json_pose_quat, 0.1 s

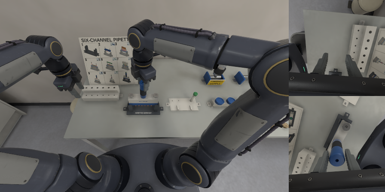R 378 -34 1009, 0 0 -100, -90 -44 0, 39. L 396 265 977, 0 0 -100, 100 -9 0, 42. Base. Head -6 55. Camera 43 -6 1408, 56 -6 -82, -10 -100 0
{"right": {"position": [0.378, -0.034, 1.009], "rotation": [0.001, -0.848, 0.530, 0.002], "gripper": 0.039}, "left": {"position": [0.396, 0.265, 0.977], "rotation": [0.001, 0.739, 0.674, -0.002], "gripper": 0.042}, "base": [0.000, 0.000, 0.000], "head": [-0.098, 0.966]}

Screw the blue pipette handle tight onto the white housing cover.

{"right": {"position": [0.378, -0.033, 1.008], "rotation": [0.001, -0.852, 0.523, 0.002], "gripper": 0.025}, "left": {"gripper": 0.043}, "head": [-0.097, 0.966]}
